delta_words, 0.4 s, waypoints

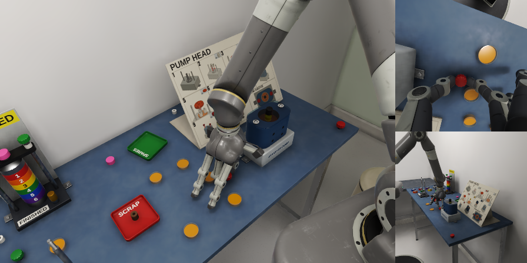R 41 678 544, -2 100 -3, -61 -3 -79, 21, tips 0 -24 175, 30 120 161, 0 20 177, -30 115 165. Base. Camera 703, -5 68 74, 100 7 0

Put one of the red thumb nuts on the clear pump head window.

R right 1 up 16 away 1 ccw 1 close 15t500519492i500487509m500472488r500492506 B500500500
